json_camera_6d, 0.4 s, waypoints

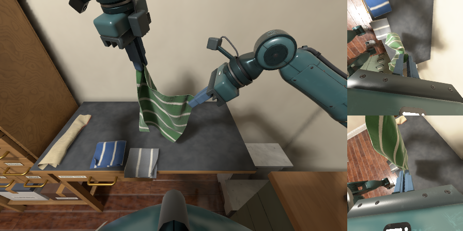R 58 -39 406, -63 41 66, 31 -64 70, 2. L -85 -135 362, 12 55 82, 42 -78 46, 11. Base. Head 0 42. Camera 1381, 0 -74 -67
{"right": {"position": [0.058, -0.039, 0.406], "rotation": [-0.713, -0.643, -0.280, 0.306, -0.645, 0.700], "gripper": 0.002}, "left": {"position": [-0.085, -0.135, 0.362], "rotation": [-0.899, -0.292, 0.327, 0.421, -0.780, 0.462], "gripper": 0.011}, "base": [0.000, 0.000, 0.000], "head": [0.001, 0.735]}

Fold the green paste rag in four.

{"right": {"position": [0.105, -0.047, 0.391], "rotation": [-0.830, -0.499, -0.250, 0.173, -0.656, 0.734], "gripper": 0.004}, "left": {"position": [-0.069, -0.112, 0.361], "rotation": [-0.949, -0.062, 0.310, 0.242, -0.776, 0.583], "gripper": 0.006}, "base": [0.000, 0.000, 0.000], "head": [0.000, 0.735]}
